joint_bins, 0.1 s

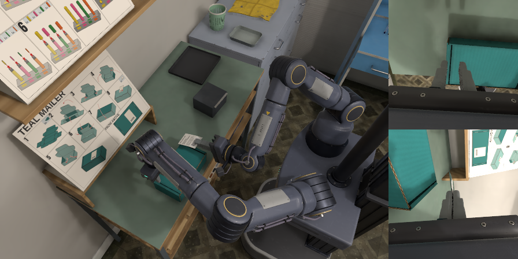R joints -45 65 19 96 -117 82 43, 487 171 986, 96 -4 -26, 26 -1 96, 0. L joints 43 48 63 71 -61 89 16, 547 352 974, 0 0 -100, -2 -100 0, 20. Torso joints 500. Base. Camera 188 662 1928, 30 -47 -83, -87 -49 -4

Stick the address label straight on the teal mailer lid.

123 138 127 114 129 128 125 0 128 128 128 128 128 128 128 47 128 128 128 128
